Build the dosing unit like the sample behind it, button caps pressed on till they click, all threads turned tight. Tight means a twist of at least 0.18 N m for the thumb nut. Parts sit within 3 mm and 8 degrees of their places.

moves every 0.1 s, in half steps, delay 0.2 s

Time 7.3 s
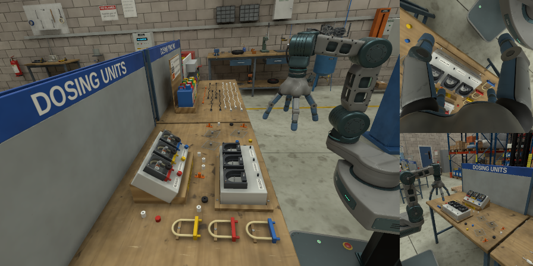C528 R585585435500600500479500402161t500407658i593500658m500593658r407500658e648528441

hold
R500494500
R500482500e500482500
R500468500e500468500
R500462500e500462500
R500470500e500470500
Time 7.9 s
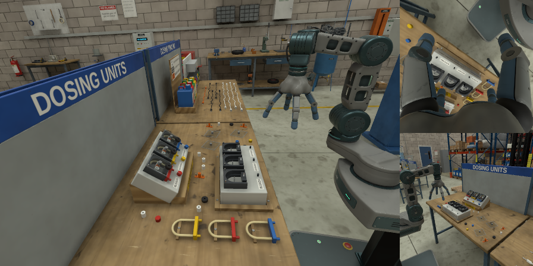C528 R585582435500600500479500402161t500407658i593500658m500593658r407500658e648527441

hold
hold
hold
hold
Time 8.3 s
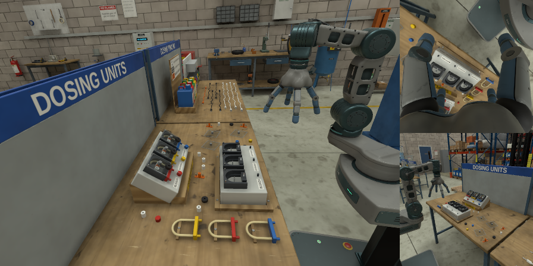C528 R585577435500600500479500402161t500407658i593500658m500593658r407500658e648521441

hold
B501500495
B503500484
B505500468
R501500502 B507500454
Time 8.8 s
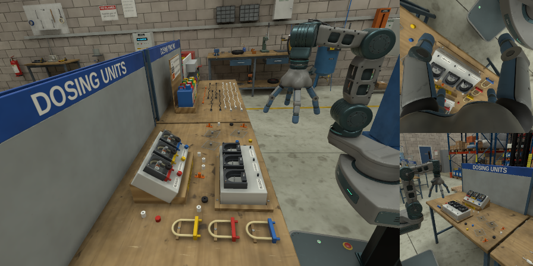C528 R585577435500600500479500402161t500407658i593500658m500593658r407500658e648521441

B509499443
R501500502 B511499436
B512499431
B512499429
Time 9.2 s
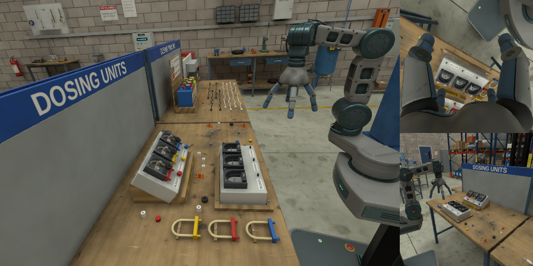C528 R588577447500600500467500406161t500407658i593500658m500593658r407500658e651521445

B512499429
B512499434
B510499441
B508500451
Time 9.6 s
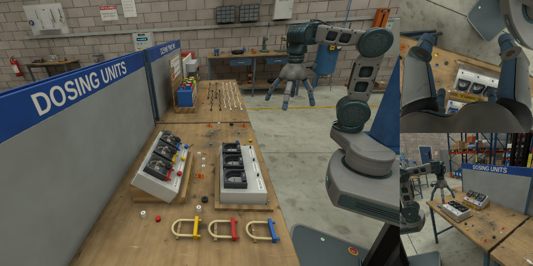C528 R596577466500600500447500415161t500407658i593500658m500593658r407500658e657521451

B506500463
B504500477
hold
R499500498 B505500507
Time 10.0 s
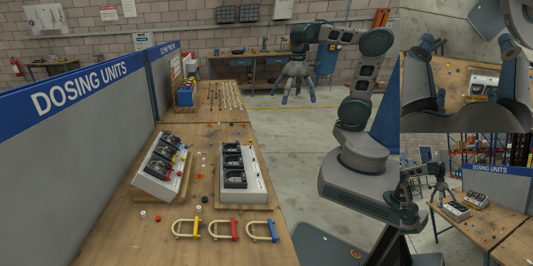C528 R604577479500600500435500424161t500407658i593500658m500593658r407500658e662521454

B512500523
R494502501 B520501540
B527501554
B533502562
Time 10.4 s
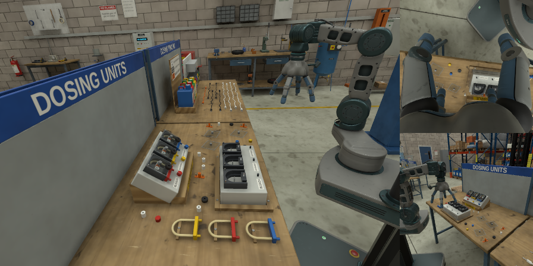C528 R601577480500600500435500424161t500407658i593500658m500593658r407500658e659521456

B536502567
R497500499 B538502570
B537502568
B534502563
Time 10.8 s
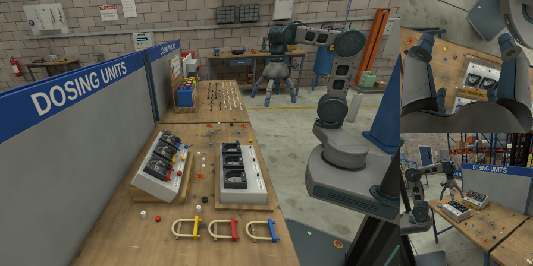C528 R577578476500600500450500413161t500407658i593500658m500593658r407500658e638521462

B529502554
B522501542
R503500501 B514501526
B507500510
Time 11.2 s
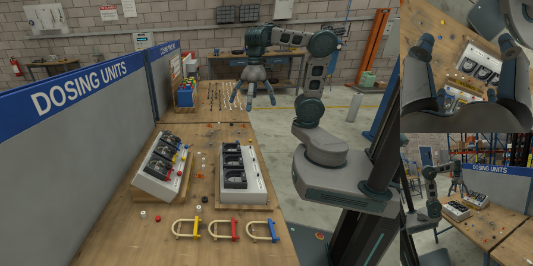C528 R552578466500600500468500405161t500407658i593500658m500593658r407500658e615521465

R504498503
hold
hold
hold
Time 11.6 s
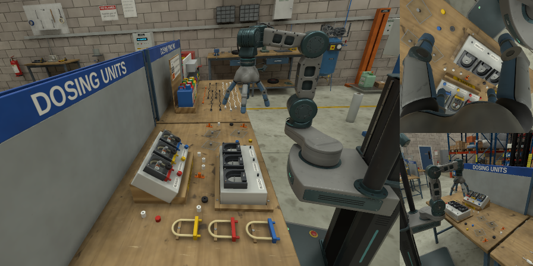C528 R546578463500600500473500404161t500407658i593500658m500593658r407500658e609521465

hold
Ri505500498r495500498
Ri514500493r486500493
Ri520500489r480500489
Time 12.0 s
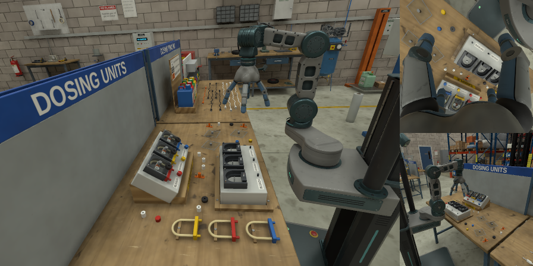C528 R547577464500600500472500404161t500407658i593500658m500593658r407500658e610521465

Ri520500488r480500488
Ri517500488r483500488
Ri513500490r487500490
hold
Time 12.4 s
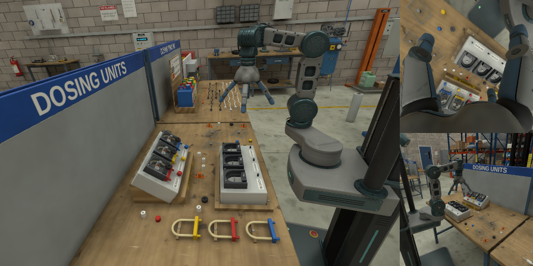C528 R547577464500600500472500404161t500407658i613500647m500593658r387500647e610521465

Ri505500496r495500496
hold
hold
Re515500503
hold
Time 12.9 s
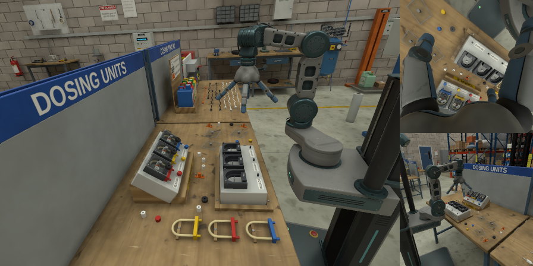C528 R547577463500600500472500404161t500407658i624500638m500593658r376500638e610521465

Re522500502
R497498499t500504500m500496500e523500501
R495496494t500512500m500488500e522500500
R493492488t500512500e522500500
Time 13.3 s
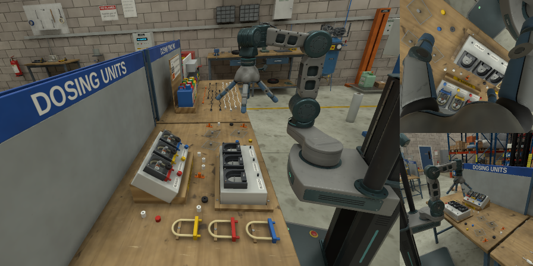C528 R547578463500600500473500404161t500407658i624500638m500593658r376500638e613521466

R492490484t500511500m500489500e513500500
R493486483t500511500m500490500
R490490476501498502500t500511500m500489500
R488500468t500511500m500490500
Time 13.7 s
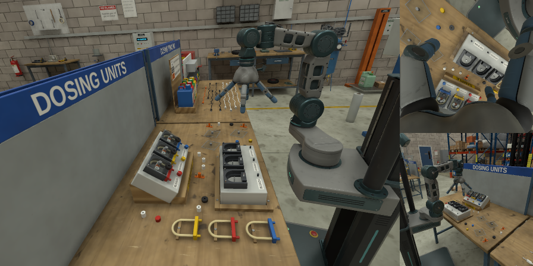C528 R545577461501600500473500404143t500420658i624500638m500581658r376500638e616521466

R488506464499498503500t500511500m500490500
R487506462t500504500m500490500
R487508457500498500500t500504500m500496500
R489518445500496500500t500503500m500496500
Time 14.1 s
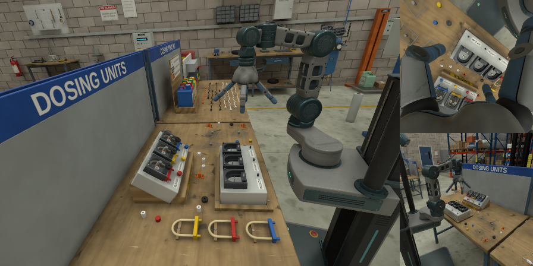C528 R543577455499600500474500403118t500433658i624500638m500570658r376500638e614521466

R491526435501494502500t500501500m500499500
R490528429t500506499i499500501m500489499r501500501
R490536413502496504500t500500499i500500499m500500499r500500499
R492548394500494504500t500510499i498500501m500487499r502500501
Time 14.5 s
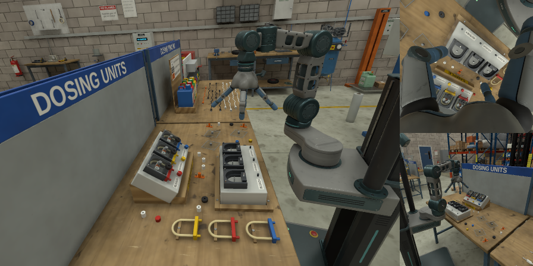C528 R540580444499600500476500403108t500437658i624500638m500564658r376500638e610521465

R497556382499492503500t500498500i501500499m500502500r499500499e448504482
R501560382499492503500m500502500e441502474
R503564381499492503500
R511564383499492503500t500498500
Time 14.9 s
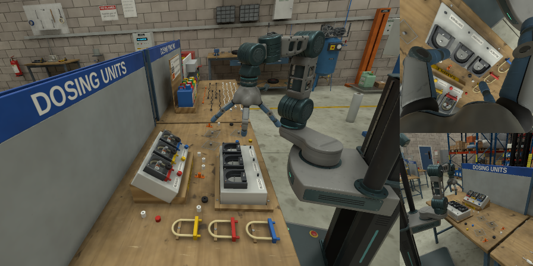C528 R539590423497600501480500402094t500443657i623500639m500556657r377500639e601521462

R515568386499494503500
R515570386499494503500
R520572388499492503500
R526574389497492504500
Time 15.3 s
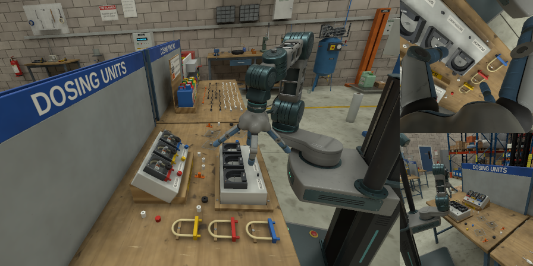C528 R540604398495600501485501401103t500438657i624500638m500561657r375500638e588521451

R530576394496494502500
R535578398498494501500
R536578413499494503500
R534576432
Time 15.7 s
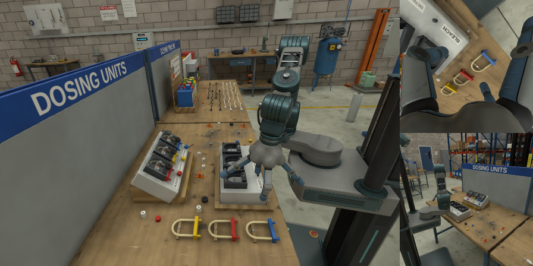C528 R545619375493600501490501401104t500438657i624500638m500561657r375500638e578524433

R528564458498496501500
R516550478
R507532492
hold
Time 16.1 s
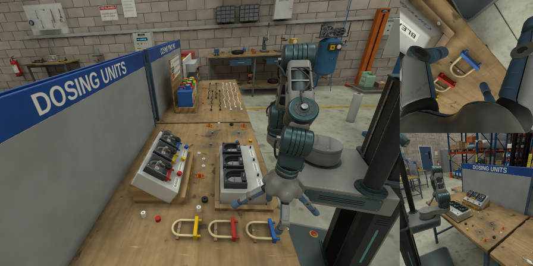C528 R552635360491600502493501400104t500438657i624500638m500561657r376500638e575528415

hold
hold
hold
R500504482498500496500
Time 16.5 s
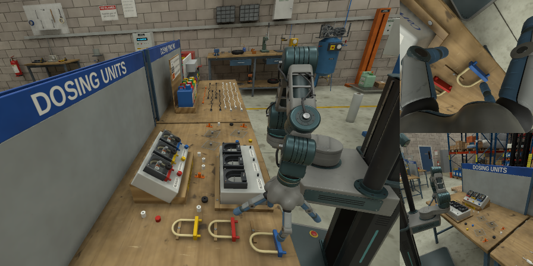C528 R553639359491600501493500400104t500438657i624500638m500561657r376500638e575530413

R501508463499502494500
R500512448500502491500
R501512441499502489500
R500514448498502492500
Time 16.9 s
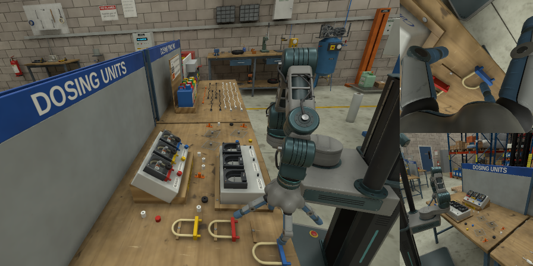C528 R554640355494600500493500400104t500438657i624500638m500561657r376500638e573531410

R499518464497502495500
R500524482
R500526496
R500520500
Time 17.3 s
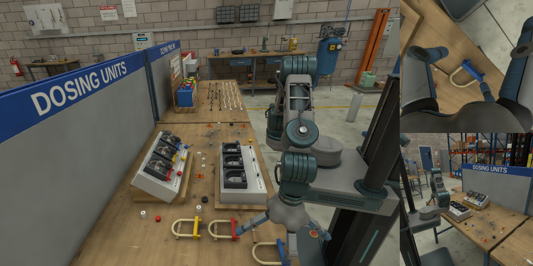C528 R554643345500600500491500400104t500438657i624500638m500561657r376500638e570535401

R501514502
hold
hold
hold
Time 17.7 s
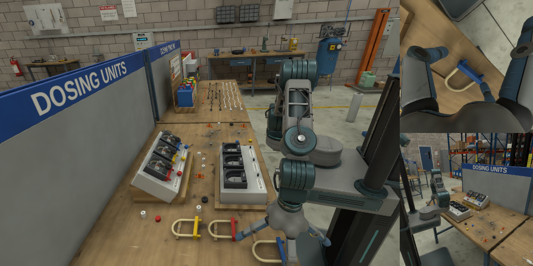C528 R554647344500600499491499400104t500438657i624500638m500561657r376500638e569537399

R500500500502500499500t500505500m500495500
hold
Rt500505500m500495500
R501500502500498500500t500505500m500495500
Rt500505500m500495500
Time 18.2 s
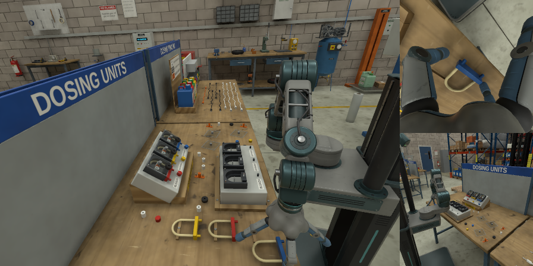C528 R554648344500600500491500400098t500442657i624500638m500559657r376500638e569537398

Rt500505500m500495500
Rt500505500m500495500
R498500501t500505500m500495500
Rt500505500m500495500
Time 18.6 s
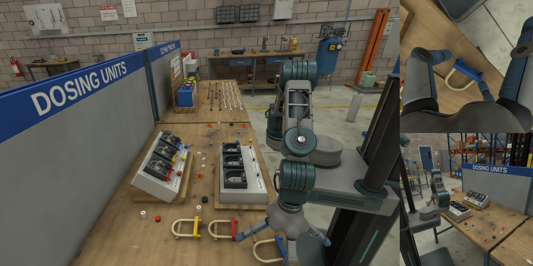C528 R554648344500600500492500400088t500447657i624500638m500554657r376500638e569537398

R500500500500502500500t500505500m500495500
Rt500505500m500495500
Rt500505500m500495500
Rt500505500m500495500
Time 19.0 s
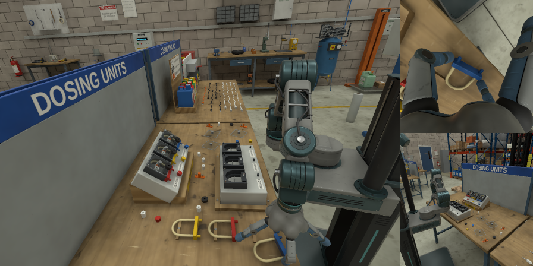C528 R554648344500600500491500400076t500453657i624500638m500549657r376500638e569537398

Rt500505500m500495500
Rt500505500m500495500
Rt500499500m500495500
Rt500499500m500495500
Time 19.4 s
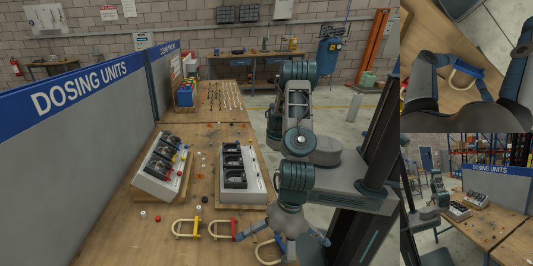C528 R554648344500600500491500400066t500459657i624500638m500543657r376500638e569537398

Rt500496500m500502500
Rt500483500m500517500
Rt500479499m500522499
Rt500486500m500518499
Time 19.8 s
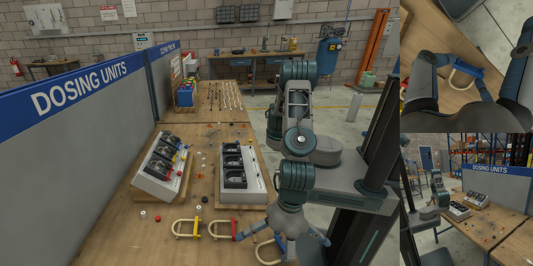C528 R554648344500600500491500400066t500457658i624500638m500542658r376500638e569537398

Rt500497500m500506500
Rm500499500
hold
hold
hold
